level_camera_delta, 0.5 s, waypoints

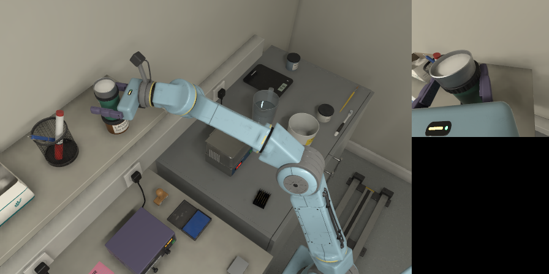R -243 629 627, -98 0 21, 21 0 98, 72. Camera 2176, 0 80 60, 100 0 0

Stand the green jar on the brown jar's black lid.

R546499499500500500500
